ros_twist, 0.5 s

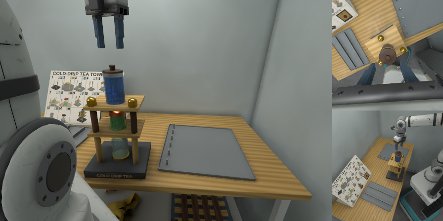R 343 244 413, 0 0 -100, 28 -96 0, 60. Base. Camera 67 -223 414, 69 62 -37, 67 -74 2

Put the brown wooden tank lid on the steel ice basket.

twist: {linear: {x: 0.000, y: 0.000, z: 0.020}, angular: {x: 0.00, y: 0.00, z: 0.00}}
gripper: {position: 0.060}
cmd_vel: {linear: {x: 0.000, y: 0.000}, angular: {z: 0.000}}
